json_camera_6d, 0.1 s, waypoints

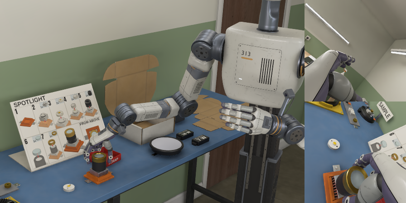R -217 238 2066, -4 94 35, -99 -1 -11, 69, tips 15 5 124, 24 89 126, 7 89 125, -10 40 66, -21 39 60. L 209 20 1442, -96 -22 18, 17 6 98, 96, tips 15 12 123, 21 -106 124, 4 -106 125, -13 -107 122, -28 -104 102. Base. Camera 1043, 4 -93 -35
{"right": {"position": [-0.217, 0.238, 2.066], "rotation": [0.098, 0.350, -0.932, -0.994, -0.005, -0.106], "gripper": 0.069, "thumb": [0.015, 0.005, 0.124], "index": [0.024, 0.089, 0.126], "middle": [0.007, 0.089, 0.125], "ring": [-0.010, 0.040, 0.066], "little": [-0.021, 0.039, 0.060]}, "left": {"position": [0.209, 0.020, 1.442], "rotation": [0.225, -0.974, 0.018, 0.168, 0.057, 0.984], "gripper": 0.096, "thumb": [0.015, 0.012, 0.123], "index": [0.021, -0.106, 0.124], "middle": [0.004, -0.106, 0.125], "ring": [-0.013, -0.107, 0.122], "little": [-0.028, -0.104, 0.102]}, "base": [0.000, 0.000, 0.000]}

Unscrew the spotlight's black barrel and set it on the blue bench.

{"right": {"position": [-0.216, 0.240, 2.065], "rotation": [-0.568, 0.272, -0.777, -0.822, -0.233, 0.520], "gripper": 0.068, "thumb": [0.015, 0.006, 0.124], "index": [0.024, 0.089, 0.126], "middle": [0.007, 0.089, 0.125], "ring": [-0.010, 0.040, 0.066], "little": [-0.021, 0.039, 0.060]}, "left": {"position": [0.208, 0.020, 1.441], "rotation": [0.225, -0.974, 0.017, 0.169, 0.056, 0.984], "gripper": 0.096, "thumb": [0.015, 0.012, 0.123], "index": [0.021, -0.106, 0.124], "middle": [0.004, -0.106, 0.125], "ring": [-0.013, -0.107, 0.122], "little": [-0.028, -0.104, 0.102]}, "base": [0.000, 0.000, 0.000]}
